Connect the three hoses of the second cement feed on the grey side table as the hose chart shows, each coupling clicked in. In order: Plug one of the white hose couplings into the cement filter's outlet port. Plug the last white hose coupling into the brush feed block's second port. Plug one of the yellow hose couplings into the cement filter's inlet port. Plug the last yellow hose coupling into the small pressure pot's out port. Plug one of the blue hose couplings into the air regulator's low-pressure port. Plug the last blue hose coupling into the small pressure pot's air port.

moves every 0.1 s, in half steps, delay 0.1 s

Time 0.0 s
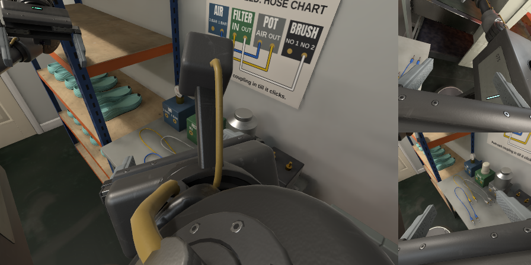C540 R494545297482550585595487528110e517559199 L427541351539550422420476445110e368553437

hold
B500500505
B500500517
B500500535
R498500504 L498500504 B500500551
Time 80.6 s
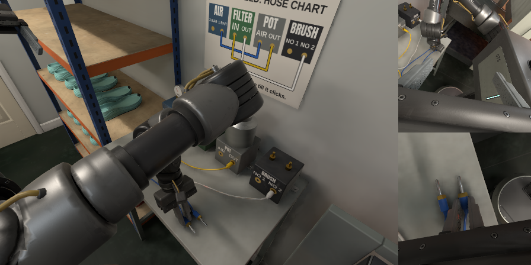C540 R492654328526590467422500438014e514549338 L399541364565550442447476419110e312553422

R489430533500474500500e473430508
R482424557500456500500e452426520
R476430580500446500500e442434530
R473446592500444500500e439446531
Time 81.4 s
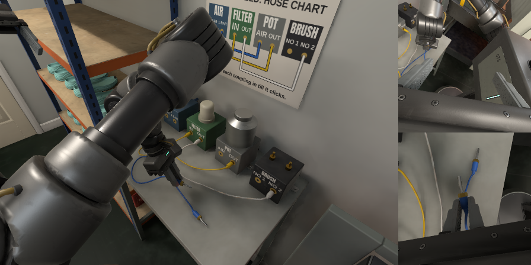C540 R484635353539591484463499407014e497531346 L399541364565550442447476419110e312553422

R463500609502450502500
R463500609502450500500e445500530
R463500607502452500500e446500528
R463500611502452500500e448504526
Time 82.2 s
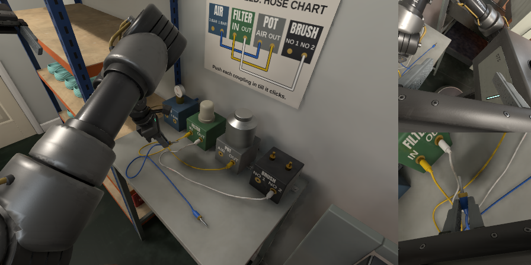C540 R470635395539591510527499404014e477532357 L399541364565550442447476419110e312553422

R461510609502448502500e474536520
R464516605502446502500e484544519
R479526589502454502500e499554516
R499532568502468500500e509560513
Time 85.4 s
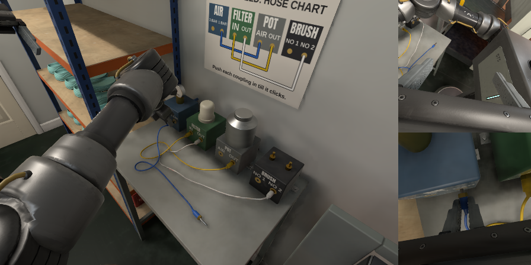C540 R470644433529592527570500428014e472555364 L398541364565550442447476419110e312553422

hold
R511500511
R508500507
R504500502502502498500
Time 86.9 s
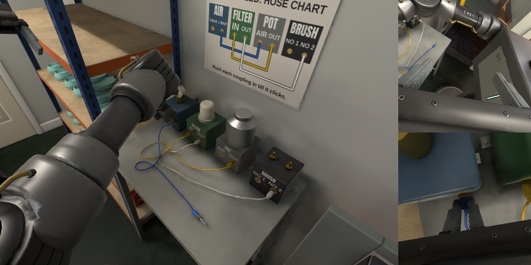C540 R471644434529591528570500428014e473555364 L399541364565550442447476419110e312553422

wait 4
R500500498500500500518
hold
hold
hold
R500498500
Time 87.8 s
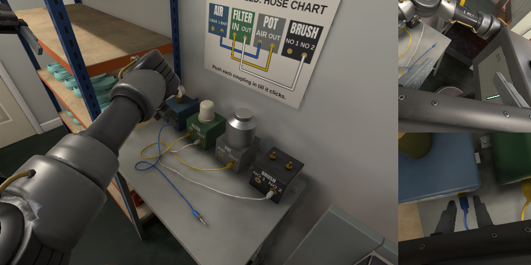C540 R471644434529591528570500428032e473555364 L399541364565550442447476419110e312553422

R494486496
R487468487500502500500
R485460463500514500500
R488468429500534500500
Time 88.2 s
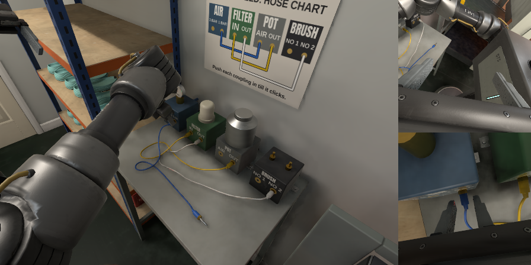C540 R470640433529591528569500428032e474552363 L399542364565550442447476419110e312553422

R496482401500550500500e521476490
R507494386500558500500e515466489
R521502381498560498500e509454487
R531504380498560498500e507448485
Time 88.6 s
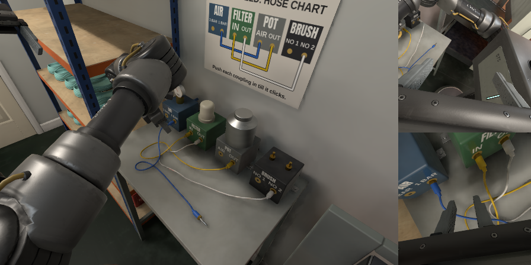C540 R470637414537591518543501410032e478546361 L399541364565550442447476419110e312553422

R539506383498558500500e516452481
R543506381498558500500e532464476
R545506383498556500500e534474477
R545506383498556500500e538478475
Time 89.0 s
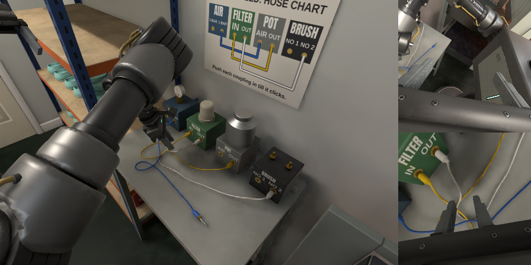C540 R477638392541591503506501400032e481537358 L399541364565550442447476419110e312553422

R543506383498556500500
R541506383498556500500
R541506383496556500500
R541506385496554498500
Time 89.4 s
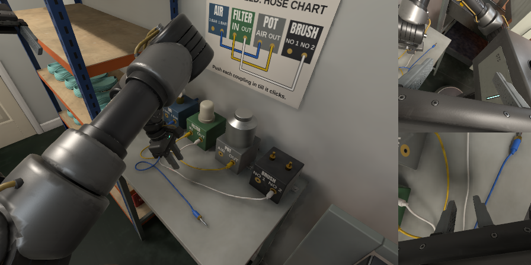C540 R485639370540591488470501405032e491535352 L399541364565550442447476419110e312553422

R539506385498556498500
R539506385498556498500e570504447
R538514395498550500500e568510445
R535526406498540500500e562520451
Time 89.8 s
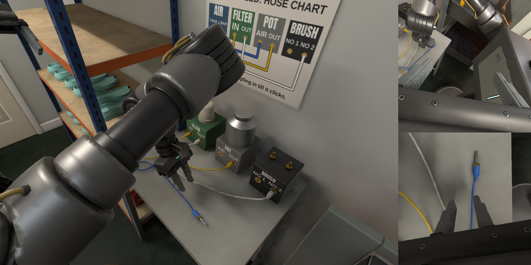C540 R493640348534590474438501422032e504536343 L399541364565550442447476419110e312553422

R530536430498528500500
R521540460
R511534483
R504518494
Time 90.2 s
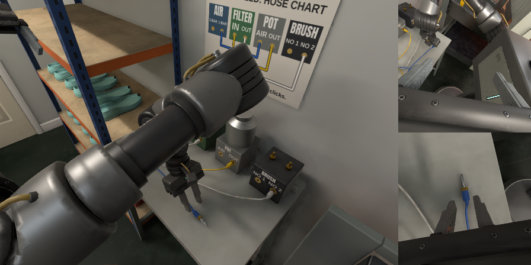C540 R498647336529590468426500432032e514541336 L399541364565550442447476419110e312553422

hold
hold
hold
R500500500
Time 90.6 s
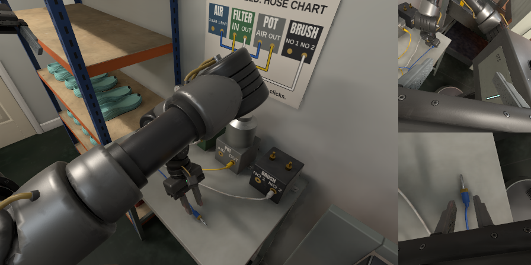C540 R498648336529590468426500432032e514543336 L399541364565550442447476419110e312553422

R500506500500502500500
R498510498500504500500
R498512496
R500510496502502500500
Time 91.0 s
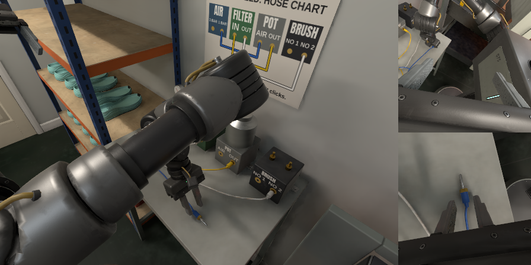C540 R498650336529590468425500434032e514544336 L399541364565550442447476419110e312553422

R502510496
R504508496
R504508496
R504508496
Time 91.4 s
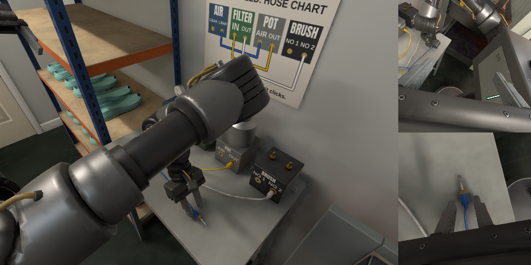C540 R499651335528590468425500434032e515546336 L399541364565550442447476419110e312553422

R502510496
R502510496
R502510496
R502508496
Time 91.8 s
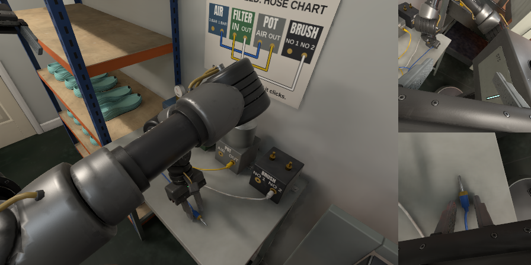C540 R499653334528590468425500434032e516547335 L399541364565550442447476419110e312553422

R502506498
hold
R500500500
R500500500500500500468
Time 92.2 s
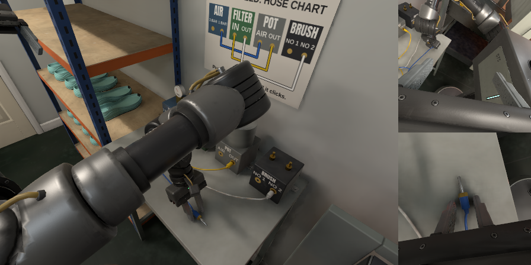C540 R500654334528590468425500434032e516548335 L399541364565550442447476419110e312553422

hold
hold
hold
hold
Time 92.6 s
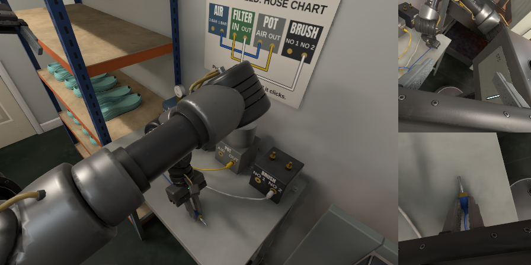C540 R500654334528590468425500434014e516548335 L399541364565550442447476419110e312553422

hold
R500478502500498500500
R502456506500490500500
R506444521500472500500
R509448533498452500500e477450506
R513450545498438500500e473448508
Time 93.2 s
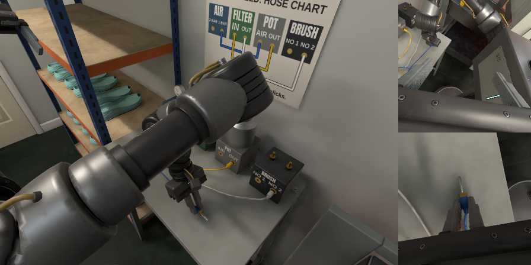C540 R500648335530591471430500429014e516543334 L399541364565550442447476419110e312553422

R512452549500434500500
R512456551500434500500
R512464551500436500500
R514474555500436500500
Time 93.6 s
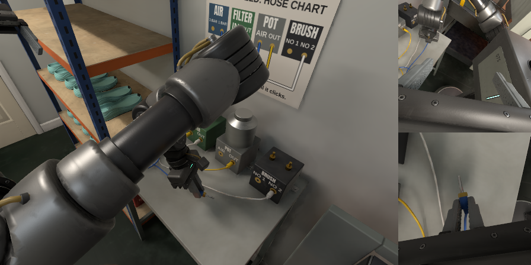C540 R502639345540591485466500406014e512534334 L399541364565550442447476419110e312553422

R513484561502434500500
R511494563502434500500e509496487
R511502565502434500500
R511506563500434500500
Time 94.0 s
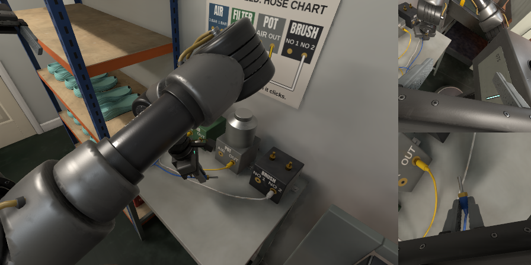C540 R505635356542591503509500400014e513531332 L399541364565550442447476419110e312553422

R509510563500434500500
R507512561502434500500e545540461
R508516557502438500500e554556454
R514524549502452500500e547566462
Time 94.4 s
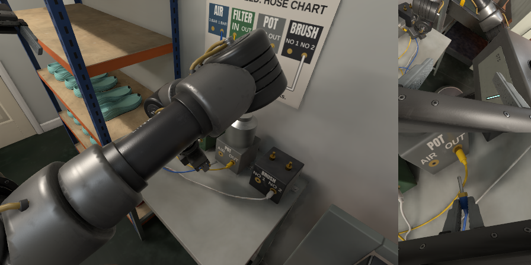C540 R506637368537591521550499414014e519535327 L399541364565550442447476419110e312553422

R523530542500470500500e534556473
R523532534500486500500e519542487
R520528526e508526497
R511516515
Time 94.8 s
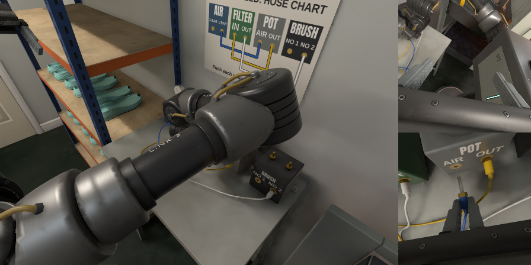C540 R510642377531591529569499428014e525546322 L399541364565550442447476419110e312553422

R506506504
hold
R500500498
hold
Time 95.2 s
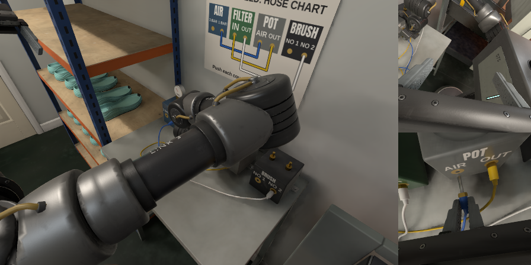C540 R512644379531590529569500428014e526547322 L399541364565550442447476419110e312553422

R500500502
R504500504502500500500
R506498506
R509498507
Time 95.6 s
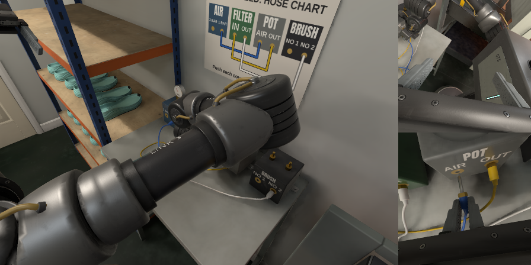C540 R512644379531590530569500428014e526547322 L399541364565550442447476419110e312553422

R509498509
R509500509
R507500509
R507500509
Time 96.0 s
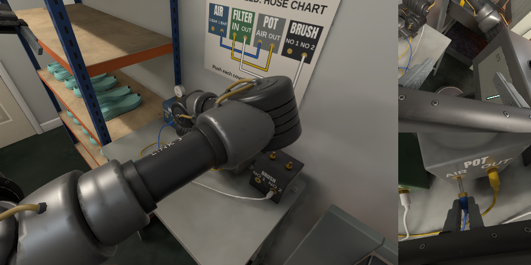C540 R514644381531590530569500428014e526548321 L399541364565550442447476419110e312553422

R508500507
R509500507
R509500507
R511500509502500500500
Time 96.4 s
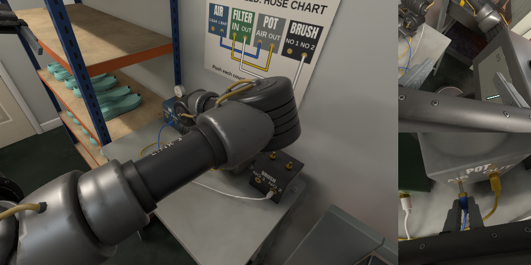C540 R515644382531590530569500428014e526548321 L399541364565550442447476419110e312553422

R511500511502500498500
R511500511
R511500511
R513500511502500498500
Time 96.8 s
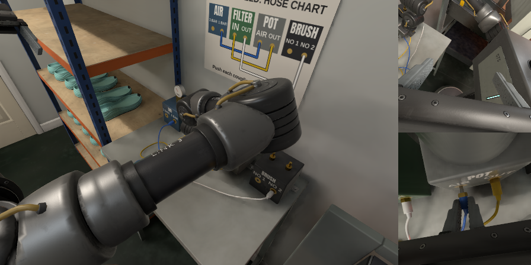C540 R516644383531590530570500428014e526548321 L399541364565550442447476419110e312553422

R515500513
R517500515504500496500
R519500518
R517500515
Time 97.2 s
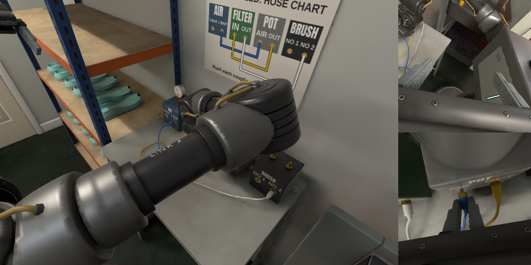C540 R517644384531590531570500429014e526549321 L398541364565550442447476419110e312553422

R515500513
hold
R509500509
R506500504
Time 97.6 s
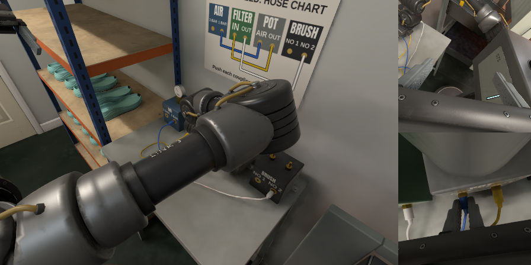C540 R519644385531590531570500429014e526549321 L398541364565550442447476419110e312553422

R504500502502502500500
R500500500500502500500
R498500498
R496500496
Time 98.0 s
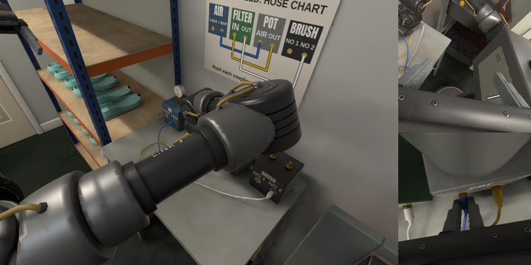C540 R519644385531590531570501428014e526549321 L399541364565550442447476419110e312553422

hold
hold
hold
R498498498500500500500
hold
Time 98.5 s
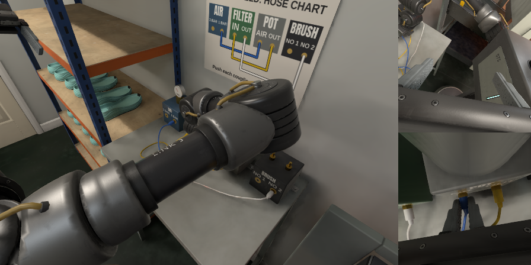C540 R519644385532590531569501428014e526549321 L399542364565550442447476419110e312553422

hold
hold
R500498500
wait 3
R500498498500500500518
hold
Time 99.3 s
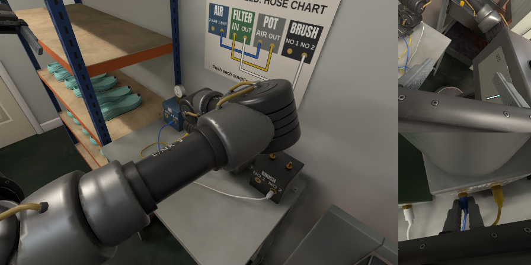C540 R519644385531590531569501428014e526549321 L399541364565550442447476419110e312553422

hold
R498500500
hold
R494490496
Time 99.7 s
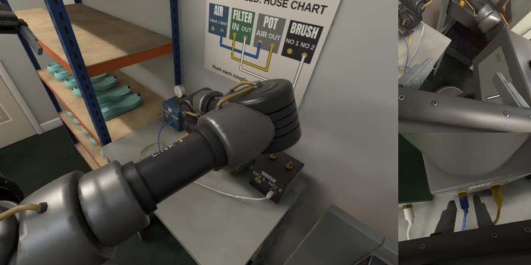C540 R518644385531590531569501428032e526549321 L399541364565550442447476419110e312553422

R489474487498500502510
R480454478
R472442472500500500528
R463436465
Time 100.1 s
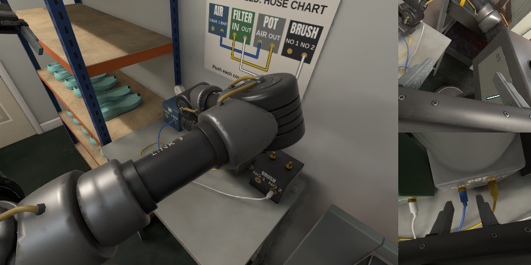C540 R516638383531590530569501428048e526546320 L399542364565550442447476419110e312553422

R453434456500500500540
R448436452498500500527e489442489
R448438450498500500527e483438493
R455446456
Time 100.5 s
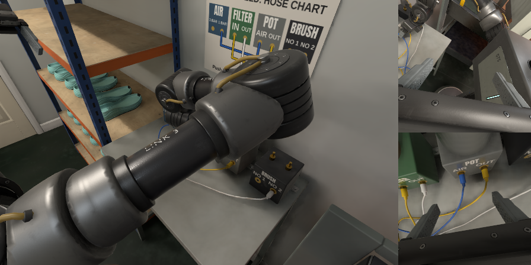C540 R507626374531590531570501428103e525537317 L399541364565550442447476419110e312553422

R465456465e482452495
R478474478e486464497
Re490478499
hold
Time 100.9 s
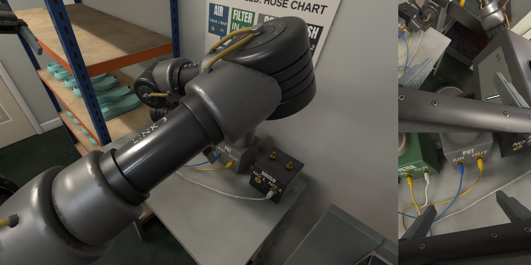C540 R501618368531590531570500428110e522527316 L399541364565550442447476419110e312553422

hold
hold
hold
hold
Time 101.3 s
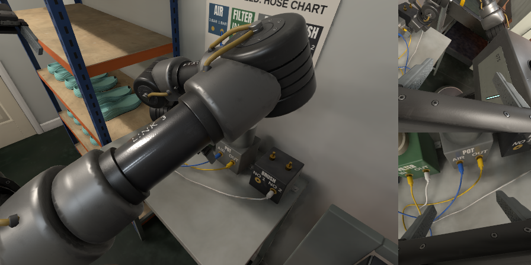C540 R501618368531590530569500428110e521526316 L399541364565550442447476419110e312553422

hold
hold
hold
hold
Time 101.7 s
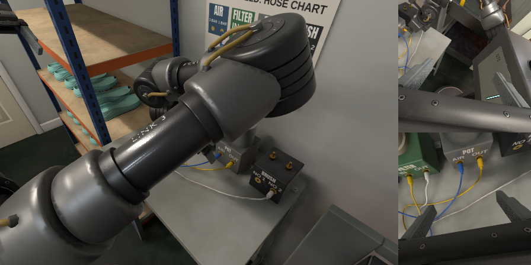C540 R501618368531590530569500428110e521526316 L399541364565550442447476419110e312553422

hold
hold
hold
hold
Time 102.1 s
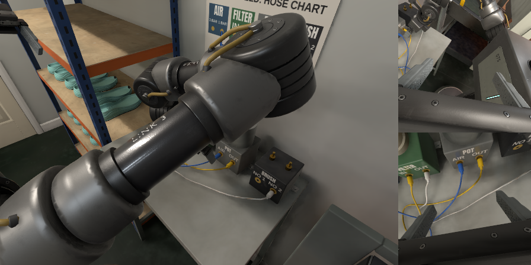C540 R501618368531590530569500428110e521526316 L399541364565550442447476419110e312553422

done
